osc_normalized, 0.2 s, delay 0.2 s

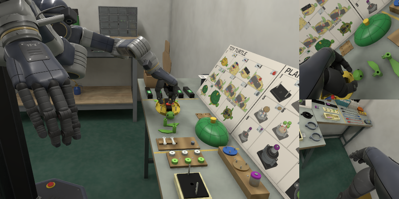R 494 -316 245, 0 0 -100, 89 -45 0, 96, tips 15 -12 123, 21 106 124, 4 106 125, -13 107 122, -28 104 102. L 565 218 83, 0 0 -100, -93 -37 0, 13, tips 15 -25 124, 16 -63 124, 6 -43 73, -10 -40 66, -21 -39 59. Camera 755 -599 436, -28 88 -38, 95 32 3

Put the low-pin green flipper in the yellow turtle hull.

[0.000, -0.002, -0.001, 0.000, 0.000, 0.000, -1.00, 0.000, 0.000, 0.000, 0.000, 0.000, 0.000, 0.000, 0.000, 0.000, 0.000, 0.000, 0.000, 0.000, 0.000, 0.000, 0.009, -0.115, -0.019, -0.001, -0.002, 0.359, 0.75, -0.004, 0.063, 0.023, -0.008, -0.079, 0.025, 0.000, 0.000, 0.009, 0.000, 0.000, 0.009, 0.002, 0.000, 0.008]
